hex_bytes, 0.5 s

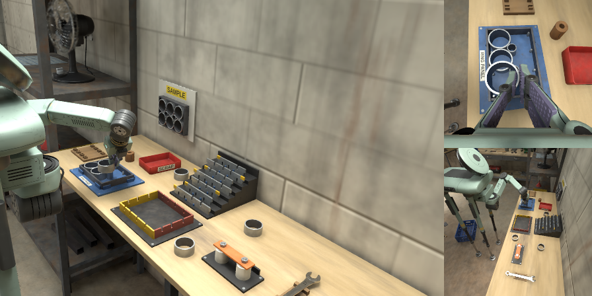R -365 603 1303, -30 80 52, 81 -8 58, 5. Camera 697, 3 37 93, 100 -7 0

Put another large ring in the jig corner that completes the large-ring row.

7897BF84D8198127F5FFF
